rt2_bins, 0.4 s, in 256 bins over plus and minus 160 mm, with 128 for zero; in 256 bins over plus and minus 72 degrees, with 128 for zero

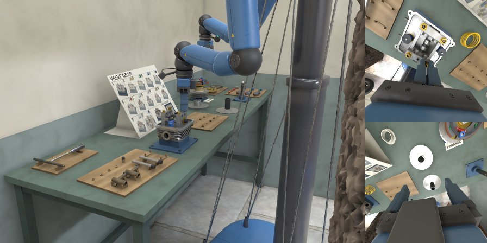R 563 -393 264, 0 0 -100, 0 -100 0, 94. L 310 145 155, 0 0 -100, 54 -84 0, 9. Base. Camera -435 1143 484, 58 -76 -30, -80 -60 0

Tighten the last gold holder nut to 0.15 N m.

0 128 128 128 128 128 128 0 128 128 128 128 128 72 255 128 128 128
